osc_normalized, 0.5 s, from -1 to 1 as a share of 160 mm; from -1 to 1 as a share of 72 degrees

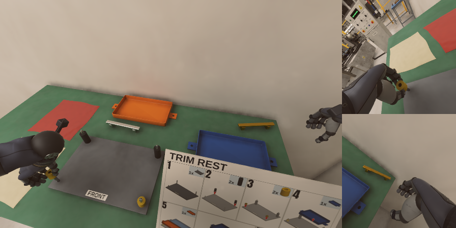R 504 -485 180, 0 0 -100, 99 -14 0, 48, tips 15 15 125, 21 79 125, 4 78 126, -12 79 122, -28 81 110. L 355 447 72, 0 0 -100, 9 -100 0, 18, tips 15 -31 124, 21 -66 126, 4 -62 125, -12 -58 122, -28 -60 110. Base. Head 3 45. Camera 131 4 617, 71 4 -71, 5 -100 0

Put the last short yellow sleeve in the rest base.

[0.000, 0.000, 0.000, 0.000, 0.000, 0.000, -0.01, 0.000, 0.000, 0.000, 0.000, 0.000, 0.000, 0.000, 0.000, 0.000, 0.000, 0.000, 0.000, 0.000, 0.000, 0.000, 0.000, -0.002, -0.209, 0.000, 0.000, 0.000, 0.93, 0.000, 0.000, 0.000, 0.000, 0.000, 0.000, 0.000, 0.000, 0.000, 0.000, 0.000, 0.000, 0.000, 0.000, 0.000, 0.000, 0.000, 0.000, 0.000, 0.000]
